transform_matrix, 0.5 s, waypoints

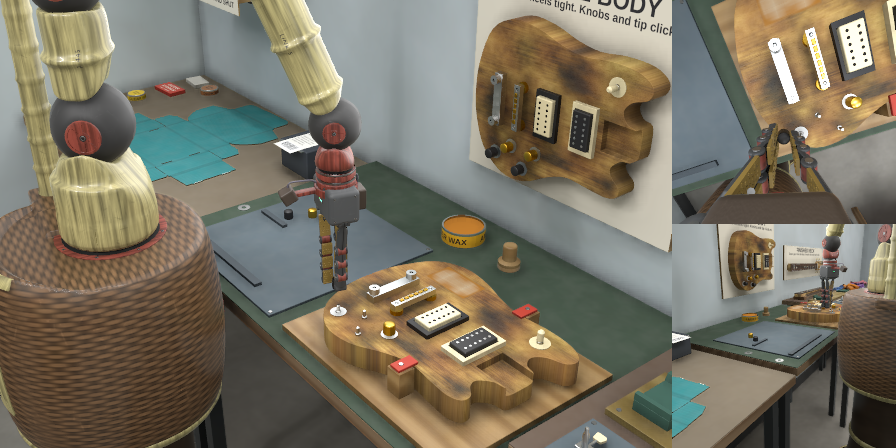R 367 -160 932, 0 2 -100, -14 -99 -2, 18. Base. Camera -166 -1270 1695, 38 79 -47, 90 -44 -2
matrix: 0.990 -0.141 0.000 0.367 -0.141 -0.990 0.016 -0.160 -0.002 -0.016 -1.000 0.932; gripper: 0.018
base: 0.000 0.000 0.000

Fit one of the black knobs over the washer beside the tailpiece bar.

matrix: 0.990 -0.142 -0.005 0.352 -0.142 -0.990 0.002 -0.191 -0.005 -0.001 -1.000 0.926; gripper: 0.000
